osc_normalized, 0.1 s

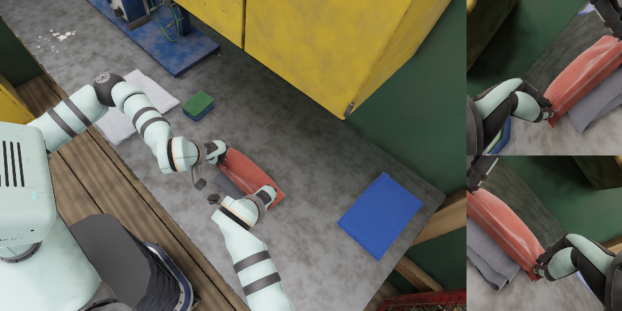R 531 -218 33, 12 0 -99, 99 0 12, 0, tips 14 28 104, 18 40 105, 3 37 105. L 532 -46 35, 13 0 -99, -99 0 -13, 0, tips 12 -31 105, 18 -40 105, 3 -39 104. Camera 302 -349 738, 33 36 -87, 73 -69 -1

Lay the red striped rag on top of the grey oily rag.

[0.002, 0.005, -0.033, 0.003, -0.062, 0.000, 1.00, 0.000, 0.000, 0.000, 0.000, 0.000, 0.000, 0.000, 0.000, 0.000, 0.001, -0.001, -0.033, 0.002, -0.064, 0.000, 1.00, 0.000, 0.000, 0.000, 0.000, 0.000, 0.000, 0.000, 0.000, 0.000]
